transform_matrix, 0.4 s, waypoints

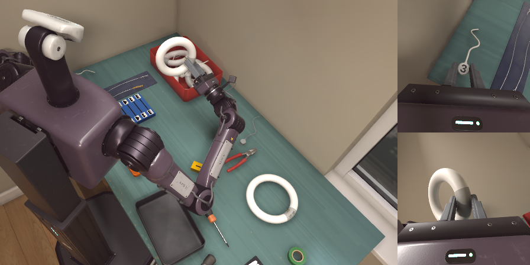R 495 -128 354, 22 88 43, 86 3 -51, 30. L 342 449 87, 64 -4 -77, -2 -100 4, 24. Base. Camera -274 -534 1134, 54 23 -81, 50 -86 8
right matrix: 0.460 0.861 0.218 0.495 -0.478 0.033 0.878 -0.128 0.748 -0.508 0.427 0.354; gripper: 0.030
left matrix: 0.767 -0.016 0.642 0.342 0.015 -0.999 -0.043 0.449 0.642 0.042 -0.766 0.087; gripper: 0.024
base: 0.000 0.000 0.000

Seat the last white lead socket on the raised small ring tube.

right matrix: 0.778 0.615 0.128 0.517 -0.323 0.215 0.922 -0.056 0.540 -0.758 0.366 0.321; gripper: 0.000
left matrix: 0.566 -0.298 0.769 0.406 0.006 -0.931 -0.365 0.366 0.825 0.211 -0.525 0.139; gripper: 0.000
